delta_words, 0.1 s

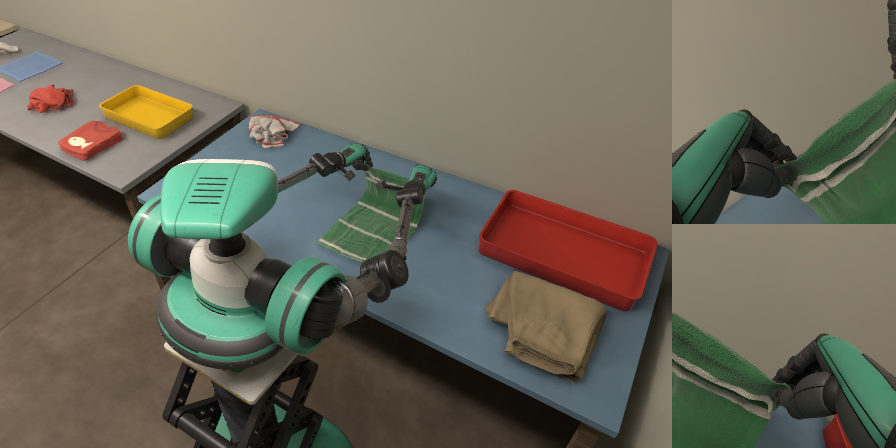R 245 1130 1395, 18 82 54, 35 -57 75, 0, tips 16 40 124, 22 54 127, 3 51 128, -13 47 122, -28 49 109. L 78 1132 1501, 44 82 37, -57 57 -59, 0, tips 14 -37 125, 22 -53 126, 3 -51 127, -13 -47 121, -28 -48 109. Base. Camera 1296, -2 68 73, 100 3 0

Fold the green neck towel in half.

R right 5 down 8 away 9 tipaway 2 tipright 1t506544473i497472485m502483490r500500500l500500500 L right 5 down 7 away 10 tipaway 1 tipright 2t507455473i496529485m503517490r500500500 B500500500
